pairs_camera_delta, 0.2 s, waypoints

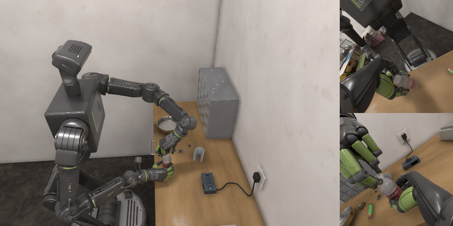R -20 274 1288, 36 -28 89, 92 24 -30, 41, tips 15 19 124, 21 75 125, 4 75 125, -12 73 122, -28 72 109. L -15 206 1243, 2 80 61, 98 -12 13, 44, tips 15 -17 124, 23 -76 126, 6 -76 125, -10 -40 66, -21 -39 59. Camera 1074, -1 -79 -61

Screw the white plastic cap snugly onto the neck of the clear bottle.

R: position x=+0 y=+1 z=+0 rotation rx=+0.0 ry=+0.0 rz=+0.1 grip=-15 thumb thumb_x=-1 thumb_y=+30 thumb_z=-9 index index_x=-1 index_y=-17 index_z=-4 middle middle_x=+0 middle_y=-10 middle_z=-3 ring ring_x=+1 ring_y=-4 ring_z=-1 little little_x=+0 little_y=+0 little_z=+0 | L: position x=+0 y=+0 z=-1 rotation rx=-0.9 ry=-21.6 rz=-16.0 thumb thumb_x=+0 thumb_y=+1 thumb_z=+0 index index_x=+0 index_y=+0 index_z=+0 middle middle_x=+0 middle_y=+0 middle_z=+1 ring ring_x=+0 ring_y=+0 ring_z=+0 little little_x=+0 little_y=+0 little_z=+0
